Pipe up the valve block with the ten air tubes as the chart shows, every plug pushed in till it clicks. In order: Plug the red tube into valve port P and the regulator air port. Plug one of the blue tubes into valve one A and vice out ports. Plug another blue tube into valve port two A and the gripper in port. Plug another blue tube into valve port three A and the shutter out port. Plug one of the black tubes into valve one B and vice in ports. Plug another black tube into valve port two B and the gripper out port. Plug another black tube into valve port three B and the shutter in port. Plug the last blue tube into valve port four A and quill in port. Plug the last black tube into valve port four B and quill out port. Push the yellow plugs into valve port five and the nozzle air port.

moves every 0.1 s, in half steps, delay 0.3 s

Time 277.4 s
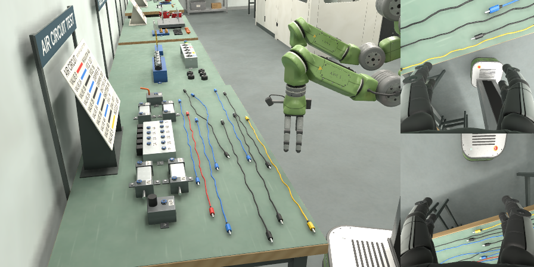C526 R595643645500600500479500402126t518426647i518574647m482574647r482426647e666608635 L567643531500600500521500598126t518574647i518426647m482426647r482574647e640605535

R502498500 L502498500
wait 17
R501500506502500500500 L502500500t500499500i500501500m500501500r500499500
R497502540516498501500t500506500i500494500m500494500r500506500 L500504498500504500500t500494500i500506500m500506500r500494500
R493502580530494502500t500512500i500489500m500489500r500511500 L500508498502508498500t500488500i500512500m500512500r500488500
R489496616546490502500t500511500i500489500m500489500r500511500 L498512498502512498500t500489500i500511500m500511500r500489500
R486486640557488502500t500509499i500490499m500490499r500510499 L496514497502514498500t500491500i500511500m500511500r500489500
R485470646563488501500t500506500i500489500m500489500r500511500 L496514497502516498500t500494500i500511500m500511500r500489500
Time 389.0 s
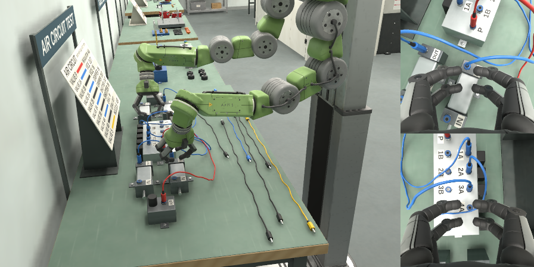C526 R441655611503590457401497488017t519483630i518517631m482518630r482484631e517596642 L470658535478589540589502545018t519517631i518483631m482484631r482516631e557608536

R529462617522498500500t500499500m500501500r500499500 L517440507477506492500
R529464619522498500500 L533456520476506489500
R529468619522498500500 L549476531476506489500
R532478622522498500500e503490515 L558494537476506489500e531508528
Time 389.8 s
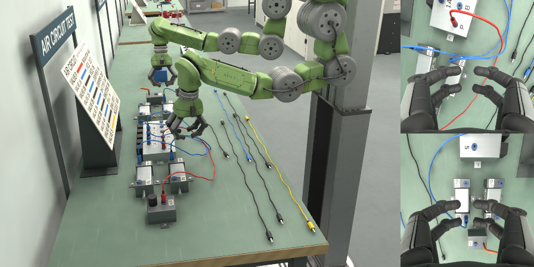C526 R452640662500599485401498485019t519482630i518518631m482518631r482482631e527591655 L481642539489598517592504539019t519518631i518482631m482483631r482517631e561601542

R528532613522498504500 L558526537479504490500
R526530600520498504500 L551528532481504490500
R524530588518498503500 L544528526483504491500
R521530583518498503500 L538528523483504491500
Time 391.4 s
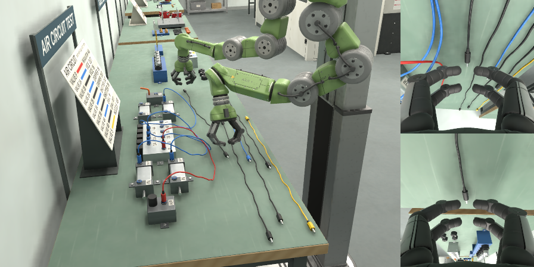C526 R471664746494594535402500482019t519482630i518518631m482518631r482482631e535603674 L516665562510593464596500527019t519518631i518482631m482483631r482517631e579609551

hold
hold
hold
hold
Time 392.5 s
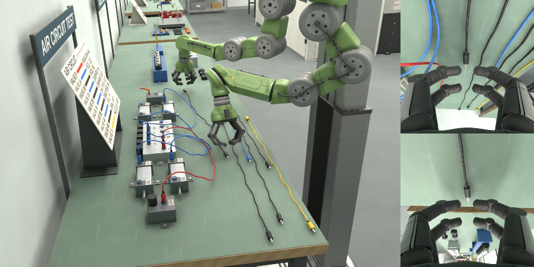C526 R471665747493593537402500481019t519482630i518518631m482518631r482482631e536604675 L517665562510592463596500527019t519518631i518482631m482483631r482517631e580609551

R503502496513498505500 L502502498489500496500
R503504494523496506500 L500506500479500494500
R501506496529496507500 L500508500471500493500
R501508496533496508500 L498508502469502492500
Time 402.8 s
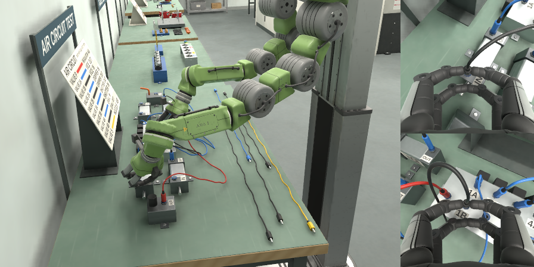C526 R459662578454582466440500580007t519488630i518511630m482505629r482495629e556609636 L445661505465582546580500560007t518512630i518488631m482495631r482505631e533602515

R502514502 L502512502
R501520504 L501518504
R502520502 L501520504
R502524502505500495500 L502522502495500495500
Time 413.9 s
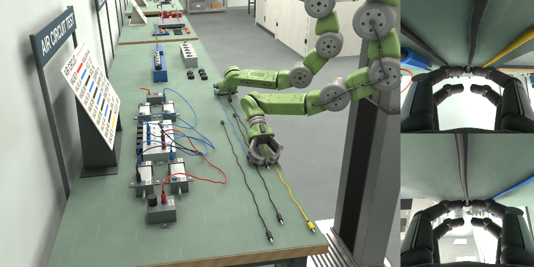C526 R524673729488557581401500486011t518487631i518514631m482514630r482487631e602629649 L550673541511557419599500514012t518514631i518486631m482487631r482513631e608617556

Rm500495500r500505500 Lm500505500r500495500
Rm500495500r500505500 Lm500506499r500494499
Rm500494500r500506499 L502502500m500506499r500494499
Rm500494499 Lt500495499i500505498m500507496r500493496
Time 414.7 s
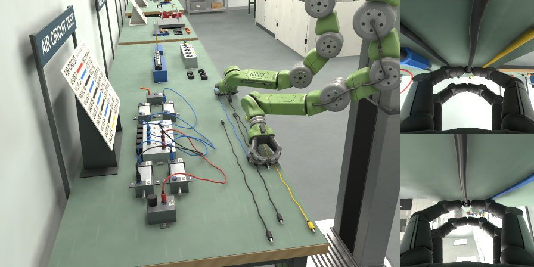C526 R524673729488557581401500486012t518485630i518513631m482506633r482494633e602629649 L550673541511557419599500514009t518514630i518488630m482494632r482506632e608617556

R503478496r500528476 L502482500t500487492i500521487m500521485r500479485e498482502
R502482498e500496500 L502484500t500491495i500516491m500516490r500484490e496478501
R500490498 L502490500i500514492m500515491r500485491e496486501
Le498498502
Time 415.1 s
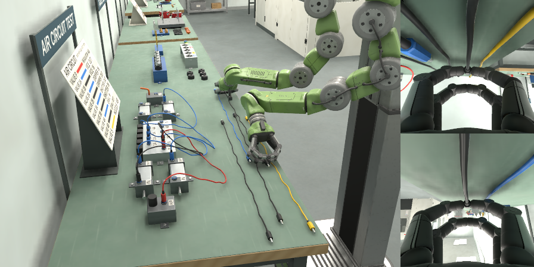C526 R524670729488557581401500486007t518489630i518512630m482505631r482495631e603629649 L550670541511557419599500514008t518512630i518488630m482495631r482505631e609616556

Lm500515490
hold
R502496498
hold
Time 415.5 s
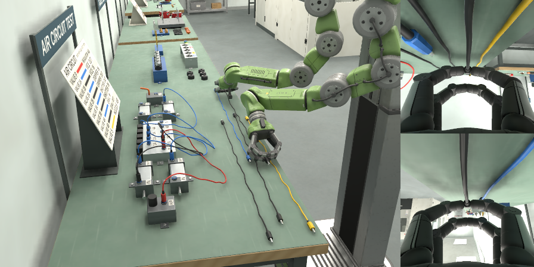C526 R524668729488557581401500486007t518489630i518512630m482505631r482495631e603628649 L550668541511557419599500514008t518512630i518488631m482495631r482505631e608613556

hold
L503500496
R503498496
hold
hold
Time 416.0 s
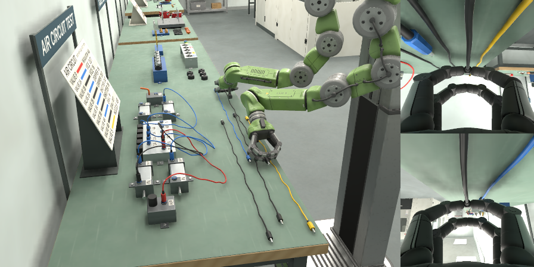C526 R524668729488557581401500486007t518489630i518512630m482505631r482495631e603628649 L550668541511557419599500514008t518512630i518488631m482495631r482505631e608613556

hold
R503490496 L500488502502498500500
R499478492496502501500e500500500 L497474506503496505500e496478501
R488460488485508505500e496502501 L487458506509486516500e492462501
R474446487474514509500 L475446504515476527500
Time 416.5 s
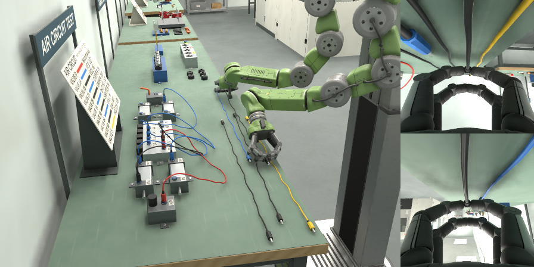C526 R524668729488557581401500486007t518489630i518512630m482505631r482495631e603628649 L550668541511557419599500514008t518512630i518488631m482495631r482505631e608613556

R465440490465518512500 L469442504520470532500
R463438489463518514500 L467442504520468532500
R472448489470514511500 L473452503515474527500
R481462492478510508500 L482466501511482520500e492490497
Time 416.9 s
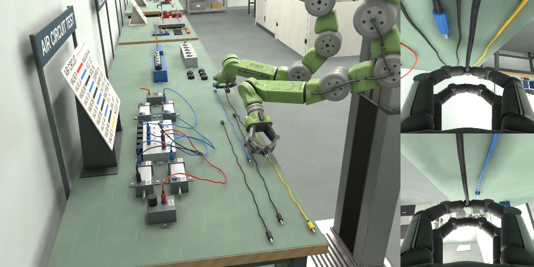C526 R522661726490565576401495491007t518489630i518512630m482505631r482495631e599627650 L546660542512564424597510524008t518512630i518488631m482495631r482505631e607607556

R492478497487506504500 L494482499506490511500
hold
hold
hold
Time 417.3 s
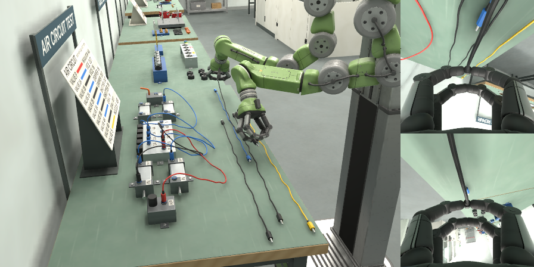C526 R515651724491579561401486504007t518489630i518512630m482505631r482495631e589621655 L540651544512575435587525543008t518512630i518488631m482495631r482505631e605601555

hold
hold
R500500498
hold
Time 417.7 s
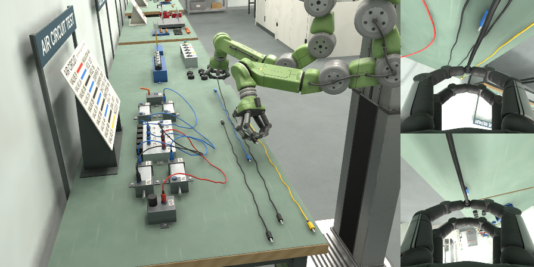C526 R515650724492580559401486505007t518489630i518512630m482505631r482495631e588620656 L540650544511576436586526545008t518512630i518488631m482495631r482505631e605601555

hold
hold
hold
B502495500
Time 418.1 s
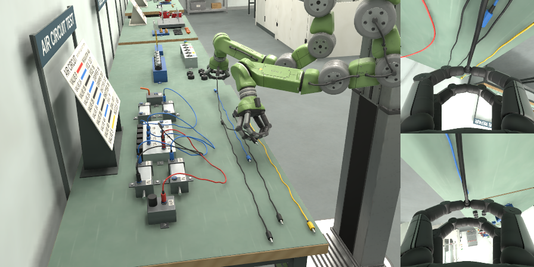C526 R515650724492580559401486505007t518489630i518512630m482505631r482495631e588620656 L540650544511576435586526545008t518512630i518488631m482495631r482505631e605601555

B507485500
B510476500
B510476500
L496498511 B506486500
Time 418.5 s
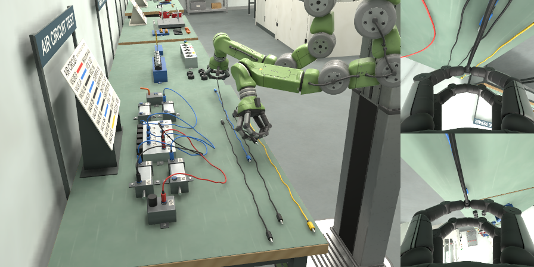C526 R514650724492580559401486505007t518489630i518512630m482505631r482495631e587620657 L540650544511576436586526545008t518512630i518488631m482495631r482505631e604601556

hold
hold
hold
hold
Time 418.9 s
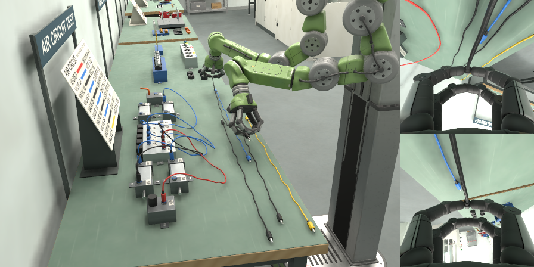C526 R508652734492581559401487505007t518489630i518512630m482505631r482495631e582620665 L534650554512575435586526545008t518512630i518488631m482495631r482505631e599601564

hold
hold
Re505490497
Re507488497
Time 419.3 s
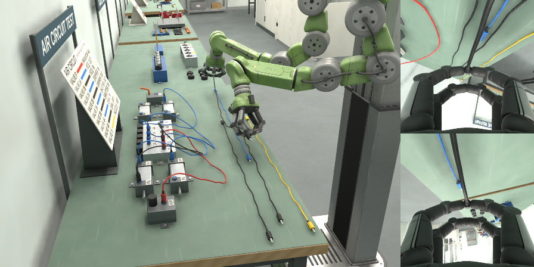C526 R510649731492580560401486505007t518489630i518512630m482505631r482495631e583620664 L536650551511576436585526545008t518512630i518488631m482495631r482505631e600601563

hold
hold
R503496496
hold
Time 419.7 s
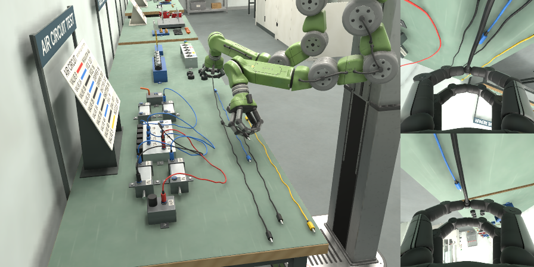C526 R509651733492580559401487505007t518489630i518512630m482505631r482495631e583619665 L534650553511575435586525545008t518512630i518488631m482495631r482505631e599601564

R493498493496502501500 L491496504502498502500
R482492474489506504500 L478490510506490509500
R467484449480510509500 L460482517511482520500
R451476424469516513500 L438474525517474530500
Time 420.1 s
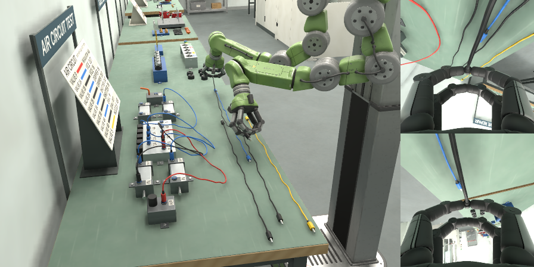C526 R510650732492580559401486505007t518489630i518512630m482505631r482495631e583619665 L535650552511576436586526545008t518512630i518488631m482495631r482505631e599601564

R439470410461520513500 L426470529520470534500i500516490m500517488r500484489
R434468404459520515500 L421468532522470537500t500488493i500518488m500519486r500481486
R435468403458520517500 L418468536522468537500t500487491i500521486m500522483r500479484
R437470403459520515500 L418472536522468537500t500485490i500523484m500524481r500477482
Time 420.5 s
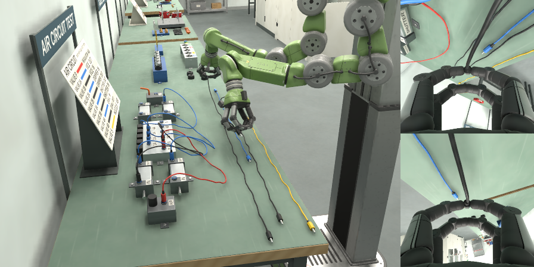C526 R502648722491587548403482515007t518489630i518512630m482505631r482495631e577615665 L526647556509581443575533557008t518512630i518488631m482495631r482505631e593598565

R437468403457520514500 L418476536521468539500t500483488i500525481m500526478r500475479
R437468401456520516500 L416484537521470539500t500482487i500528479m500528476r500473476
R437472401458520517500 L414488537521470539500
R437476401458520517500 L412492537523468539500
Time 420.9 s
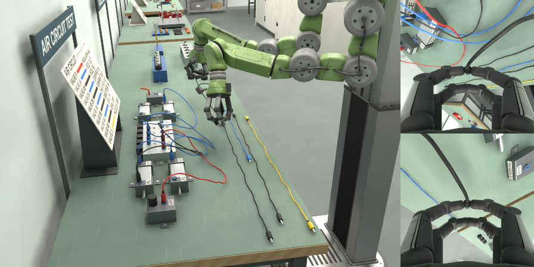C526 R488642700487597522409479535007t518489630i518512630m482505631r482495631e567605665 L507641564499590456549539578007t518512630i518488631m482495631r482505631e582593568

R440486406461518515500e484484497 L410494538523468539500e457502512
R446502417465516514500 L409494540521470539500
R453516426467516512500 L411496541521470539500
R458526431469516513500 L414504537521468539500
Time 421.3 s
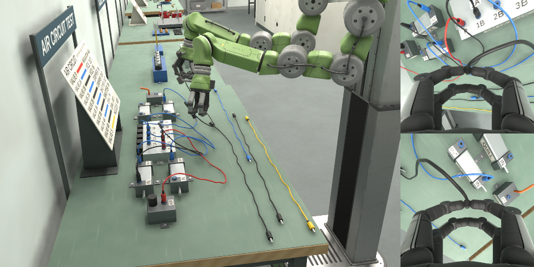C526 R474637679477597496417483554007t518489630i518512630m482505631r482495631e561597664 L488639573483593468518535592007t518512630i518489631m482495631r482505631e572590570

R459536434471514513500 L424520535521468539500
R461540436471514513500 L438542529521470540500
R466538443473512511500 L453554522520474536500
R476530455480510509500 L473552513515480527500
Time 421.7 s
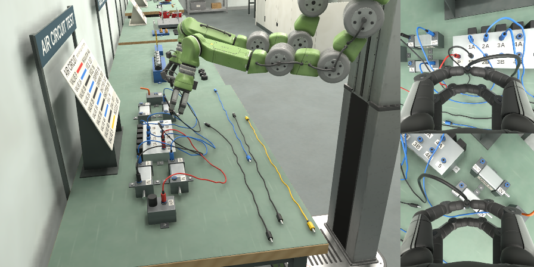C526 R463640662468592476426491567007t518489630i518512630m482505631r482495631e558597663 L467639581465591475487521597007t518512630i518489631m482495631r482505631e563589573

R485518471488506508500 L486536508509488518500t500481487i500528478m500528476r500472476
R494508487495504505500 L497518504504496509500
L502504500t500482488i500527480m500527478r500473478
Lt500486491i500523485m500523483r500477484
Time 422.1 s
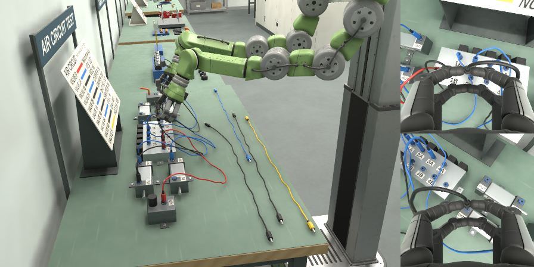C526 R455647650461585464432499573007t518489630i518512630m482505631r482495631e556602661 L456647586451584478466505594007t518512630i518489631m482495631r482505631e561594575

L505500497500500502500t500489493i500518489m500518488r500482488
Lt500490494i500516491m500516490r500484490
hold
L502498498
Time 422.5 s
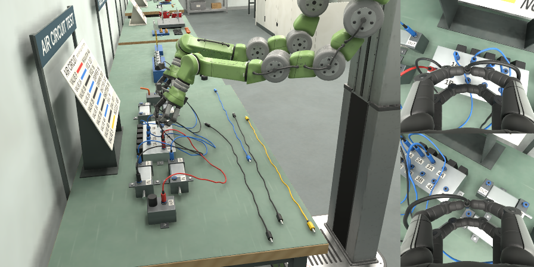C526 R453649648458582462434500575007t518489630i518512630m482505631r482495631e557603660 L454651587447582479463500593007t518512630i518489631m482495631r482505631e561596575

hold
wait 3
R508506503 L510506502
R512516510 L517514505
R516526513 L521524506
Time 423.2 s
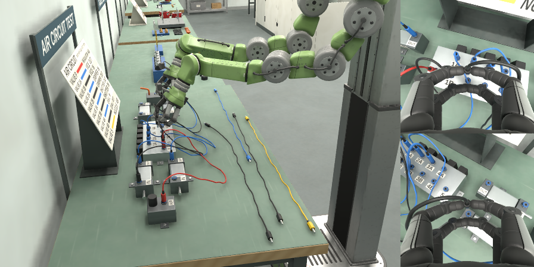C526 R453649648457582462434500575007t518489630i518512630m482505631r482495631e557603660 L454651587446582478463500593007t518512631i518489631m482495632r482505631e562596575

R516530513 L519526508
R511528508 L513526505
R504524501 L506522499
R502522498 L505524497
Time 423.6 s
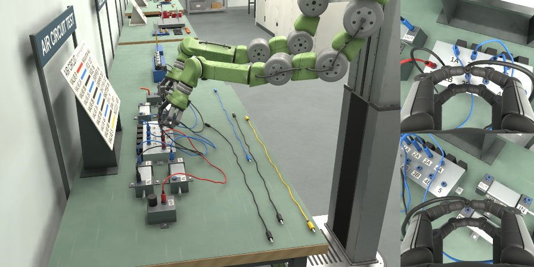C526 R455653650457582462434500575007t518489630i518512630m482505631r482495631e558604661 L458655588447582478463500593007t518512631i518489631m482495632r482505631e564598575

R503522496 L503522496
R502516498 L502516498
R502510498 L505514497t500488493i500518489m500519487r500481487
L505510497t500486492i500521486m500521484r500479485
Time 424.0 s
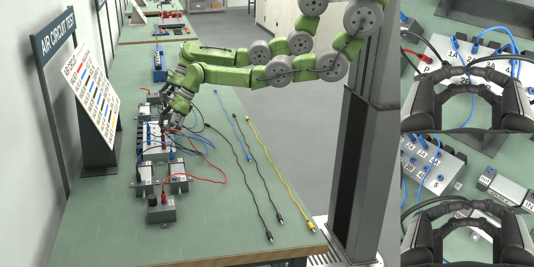C526 R456659651458582462434500575007t518489630i518512630m482505631r482495631e559607662 L458660589447582478463500593007t518512631i518489631m482495632r482505631e565601576

Lt500485490i500523484m500524482r500476482
Lt500483489i500525482m500526479r500474480
Lt500481487i500528479m500528476r500472477
Li500529478m500529475r500471476
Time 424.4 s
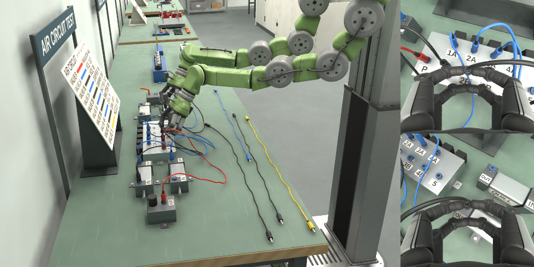C526 R456660651457582462434500575007t518489630i518512630m482505631r482495631e559607662 L459661589446581479463500593007t519512630i518489631m482495632r482505631e564601576

L503510496
L503512496
L503514496
hold
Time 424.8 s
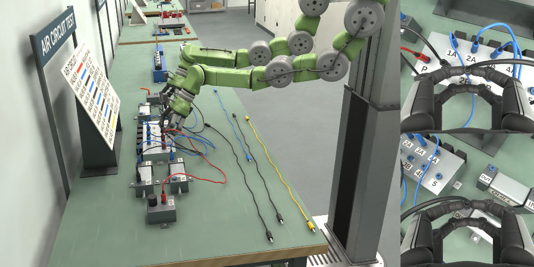C526 R456661651457582462434500575007t518489630i518512630m482505631r482495631e559607662 L458661589446581478463500593007t519512630i518488631m482495631r482505631e564601576

hold
L503500496
L503486496
L501482496
L500484498t500484489i500525482m500525480r500475481
R504500499 L506494499t500487492i500520487m500520486r500480486
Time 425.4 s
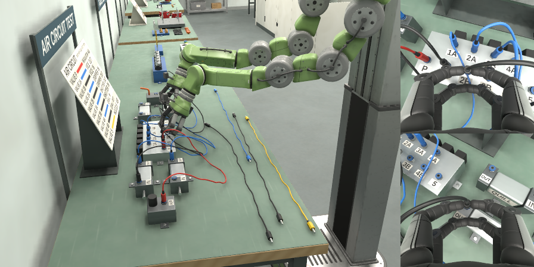C526 R456661651457582462434500575007t518489630i518512630m482505631r482495631e559607662 L459661589446581478463500593007t519512631i518489631m482495631r482505631e565601576

Lt499490495i500516491m500516490r500484490
hold
L502500498
L502506498
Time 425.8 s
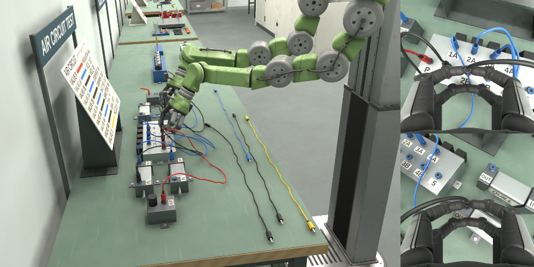C526 R456661651457582462434500575007t518489630i518512630m482505631r482495631e559607662 L459659589446582478463500593007t519512631i518488631m482495632r482505631e565601576

L504510499
L504512499
L504516499t501488492i500519488m500519486r500481487
L503512496t501486491i500521486m500522484r500479484
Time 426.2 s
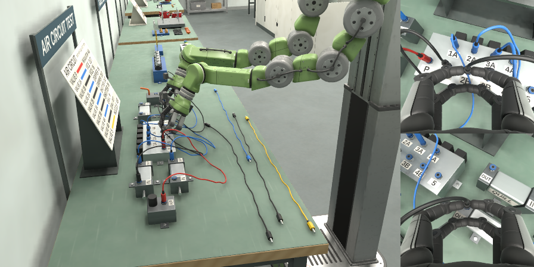C526 R456661651457582462434500575007t518489630i518512630m482505631r482495631e559607662 L459660589446582478463500593007t518512631i518488631m482495632r482505632e565601576

Lt500487491m500521484r500479485
Lt499486491m500522484r500479484
Lt499485490i500524484m500524481r500476482
Lt500483488i500526481m500526478r500474479
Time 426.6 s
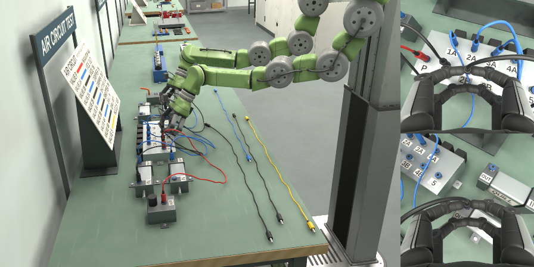C526 R456661651457582462434500575007t518489630i518512630m482505631r482495631e559607662 L459662589446582478463500593007t519512631i518488631m482495632r482505632e565601576

Lt501481486i500528478m500528475r500472476
R502502498 L503504496i500529477m500529474r500471475
R502506498 L503512496
R502512498 L503518496
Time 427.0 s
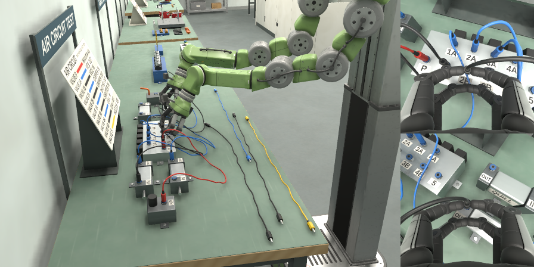C526 R456661651457582462434500575007t518489630i518512630m482505631r482495631e559607662 L459662589446581479463500593007t518512631i518488631m482495632r482505631e565601576

R501518496 L503522496
R501522496 L501524496501500496500
R502524498506500491500 L503526496504500491500
R502524498511500486500 L503528496505500483500
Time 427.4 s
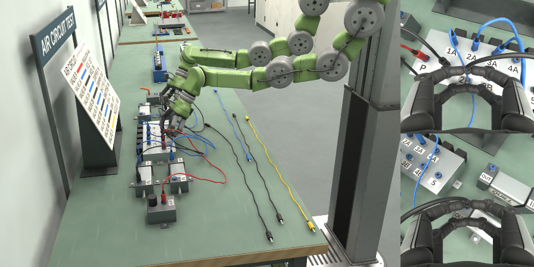C526 R456662651457582462434499575007t518489630i518512630m482505631r482495631e559608662 L459663589446581479463500593007t520512630i518488631m482495632r482505631e565602576

R502526498513500482500 L503528496506500479500
R502522498513500484500 L507528497506500479500
R504520499508500489500
Re492508499 L507526497501500492500
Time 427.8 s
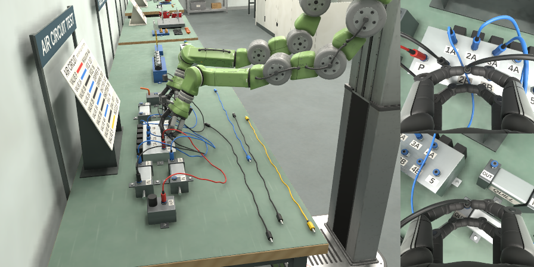C526 R456663651461585466434499575007t518489629i518512630m482505631r482495631e557606661 L459664589451585481463499593007t520511630i518488631m482495632r482504631e561599576

hold
L509524498
hold
hold
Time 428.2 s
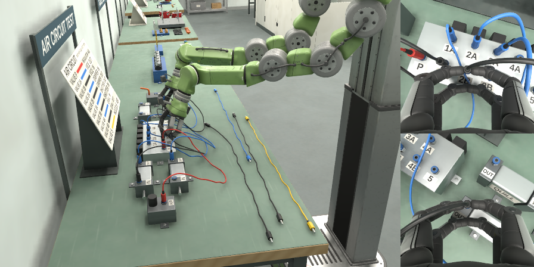C526 R456663651464588470433499575008t518489629i518512630m482505631r482495631e555604660 L459664589456588483462499593007t520512630i518488631m482495632r482504631e558595576

R502514498500500498500t500512493i500480488m500480486r500520486 L507516497500500498500i500528479m500528476r500473477
R502506498500500500500t500503498i500494498m500494497r500506497 L505508497500500500500t499487492i500520487m500518486r500483486
R502502498t500499500i500500501m500500501r500500501 L504504499t499497498i500505496m500500496r500501496
R502500498t500499500i500501500m500501500r500499500 L504502499t499504500i500496499m500489499r500511499
R503498496t500498500i500502500m500501499r500499499 L504500499t499505500i500495499m500489500r500513500
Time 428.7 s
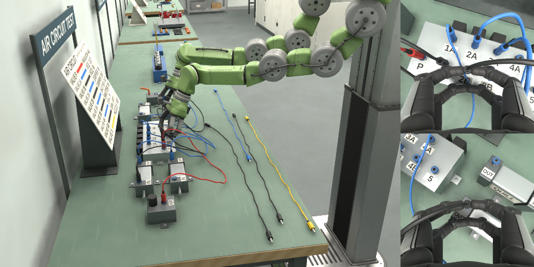C526 R456663651464588469433499575008t518489629i518512630m482505631r482495631e555605660 L459664589456588483462499593007t520512630i518488631m482495632r482504631e558596576

R503494496t500498500i500503500m500502499r500498499 L504496499t499505500i500495500r500513501
R504490499t500494501i500506500m500507499r500493499 L508484499t500503501r500510502
R508486501t500496501m500509499r500491499 L516470503t500501500i500499500
R511478506t500499501i500502500 L524456504500502500500t500499500r500501501
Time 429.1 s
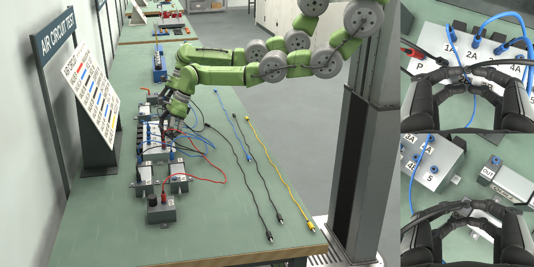C526 R456663651464588469433499575011t518486629i518513631m482507632r482493632e556605660 L459665589456588483462499593013t519515630i518486630m482488630r482511629e559596576

R515470509t501502500i500499500 L524438504498506498500t500500499m500498500r500498500
R515464509502498500500i500498500e503496505 L521414496494518491500t500501500
R513460508502496498500t501500500i500499500m500501500r500498500e495496503 L520398481489532484500i500499501
R509448506507492495500t500499500e487482502 L536422450488540479500e507480473
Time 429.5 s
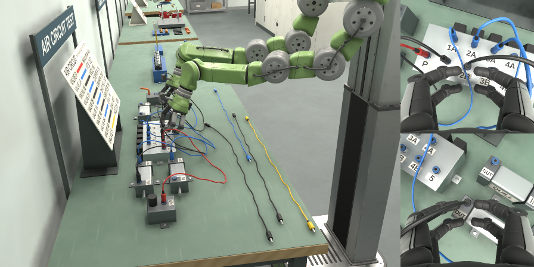C526 R457661652464588469434499575021t518482630i518519631m482515630r482485631e557605660 L461659590456588483463499593019t518517630i518483630m482484631r482521631e562597575

R508438503513486494500i500501500m500501500 L554464416486542477500i500499500
R514440501518482493500 L567498399486542477500
R528454501520480491500m500501500 L573514391488540479500
R545474500522478490500 L575522392488538479500
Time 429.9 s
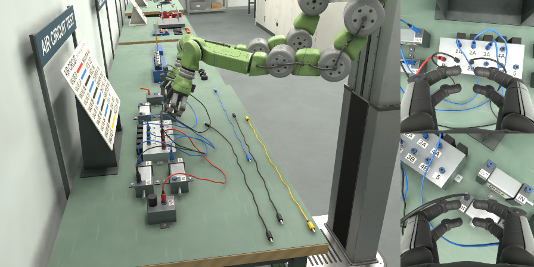C526 R460654654466589470432498573018t519483630i518517631m482517630r482483631e557603661 L465642588460590486479506598020t518518630i518482631m482482631r482519631e565592572

R557494500522478490500 L573524391488536479500
R567510502520478489500 L573522391488538479500
R573520503520478489500 L573522391486538479500
R575522502520478489500 L571524391486538479500
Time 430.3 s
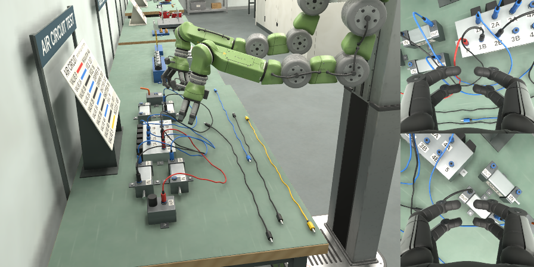C526 R465642655475595480421492561019t519483630i518518631m482518630r482482631e557598659 L482643564471595488515517597020t518518630i518482630m482482631r482518631e576597561

R575524502522478490500 L571524391488538479500
R575524500522478490500 L571524389487538481500e534522472
R575524500520478489500 L571524391485538481500e531524475
R575524500520478489500e524512492 L567522401487536481500e524522478
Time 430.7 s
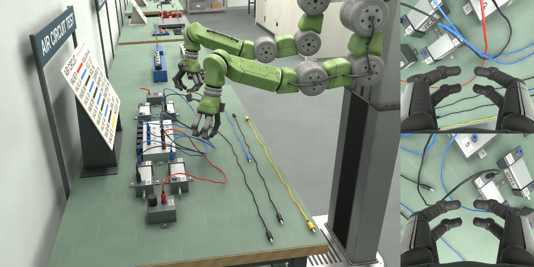C526 R480646656483598491412489546019t519483630i518518631m482518631r482482631e566602656 L497648541481597486544522587020t518518630i518482630m482482631r482518630e586602553

R571524501520480489500e522502492 L562520408487532481500e520520481
R565524502518482491500e550520491 L556520415489530484500e508510491
R561524501516482493500 L553518420488528486500
R557522500516482493500 L553516422490528486500
